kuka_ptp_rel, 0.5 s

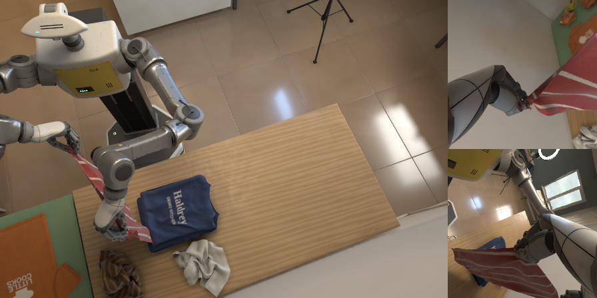R joints 118 67 -86 103 -35 58 107, 484 -28 1420, 38 17 -91, -48 88 -3, 0, tips 17 41 135, 27 51 135, 7 53 137, -11 51 132. L joints 89 42 -43 87 63 -79 -2, 790 108 1422, 45 21 -87, -60 79 -12, 0, tips 17 -40 135, 23 -54 135, 6 -48 133, -11 -51 131. Torso joints 828. Base. Camera 944 396 2459, -32 7 -94, 20 98 0

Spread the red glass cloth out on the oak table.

R: PTP_REL {A1 -0.06, A2 0.19, A3 0.10, A4 0.36, A5 -0.39, A6 -0.26, A7 0.03}
R: GRIP(0.3)
L: PTP_REL {A1 -0.11, A2 -0.09, A3 0.03, A4 0.12, A5 -0.16, A6 -0.02, A7 0.10}
L: GRIP(0.5)
L: SET_thumb({thumb_x 0.0, thumb_y -0.1, thumb_z 0.0})
SET_torso({t1 42.2})
